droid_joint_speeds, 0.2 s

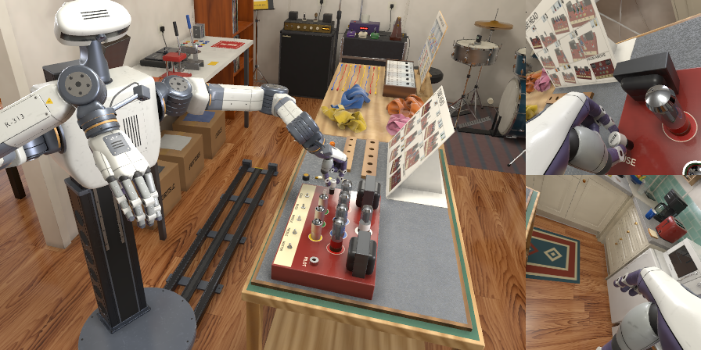R joints 107 45 -72 110 78 -98 62, 524 -166 336, 0 0 -100, 100 0 0, 96, tips 15 -12 123, 21 106 124, 4 106 125, -13 107 122, -28 104 102. L joints 59 70 -56 108 43 -105 97, 513 475 108, 1 3 -100, -34 -94 -3, 6, tips 15 -33 124, 16 -64 125, 7 -45 63, -11 -42 56, -22 -41 51. Torso joints 701. Base. Camera 1146 -461 788, -61 61 -51, 70 71 2

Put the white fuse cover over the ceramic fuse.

[0.00, 0.00, 0.00, 0.00, 0.00, 0.00, 0.00, 0.00, 0.000, 0.000, 0.000, 0.000, 0.000, 0.000, 0.000, 0.000, 0.000, 0.000, 0.000, 0.000, 0.000, 0.000, 0.000, -0.05, 0.00, -0.02, 0.00, -0.02, 0.05, 0.03, 1.00, 0.000, 0.000, 0.000, 0.000, 0.000, 0.000, 0.000, 0.000, 0.000, 0.000, 0.000, 0.000, 0.000, 0.000, 0.000, 0.000, 0.000, 0.000, 0.00]
